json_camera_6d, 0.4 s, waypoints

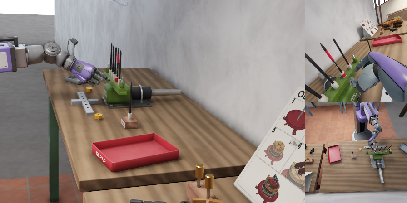R -193 -95 1652, 68 39 62, 55 29 -79, 6, tips 15 29 121, 15 66 122, 7 36 87, -8 31 79, -18 32 71. Base. Camera 536, 7 -95 -30
{"arm": {"position": [-0.193, -0.095, 1.652], "rotation": [0.481, -0.877, 0.017, 0.549, 0.286, -0.786], "gripper": 0.006, "thumb": [0.015, 0.029, 0.121], "index": [0.015, 0.066, 0.122], "middle": [0.007, 0.036, 0.087], "ring": [-0.008, 0.031, 0.079], "little": [-0.018, 0.032, 0.071]}, "base": [0.000, 0.000, 0.000]}

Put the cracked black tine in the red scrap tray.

{"arm": {"position": [-0.182, -0.095, 1.657], "rotation": [0.477, -0.879, 0.014, 0.548, 0.285, -0.787], "gripper": 0.008, "thumb": [0.015, 0.029, 0.122], "index": [0.015, 0.067, 0.122], "middle": [0.007, 0.036, 0.087], "ring": [-0.009, 0.031, 0.078], "little": [-0.018, 0.032, 0.071]}, "base": [0.000, 0.000, 0.000]}
